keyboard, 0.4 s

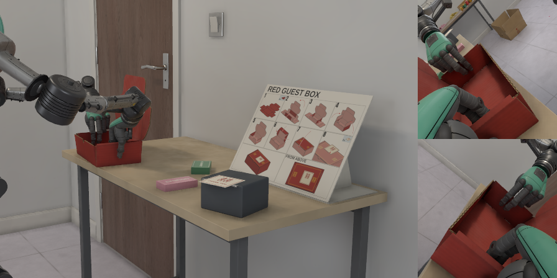R -282 357 1685, -5 99 13, -53 -13 84, 4, tips 16 33 124, 23 53 125, 5 52 124, -10 44 55, -22 42 51. L -394 356 1877, 8 99 -12, -41 14 90, 7, tips 15 -37 124, 23 -59 124, 6 -59 124, -10 -44 56, -22 -42 51. Base. Camera 1146, 0 18 98, 100 -1 0

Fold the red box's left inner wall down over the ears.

R> x4 L> f4 x7 thumb 1 1 0 middle 0 1 -1
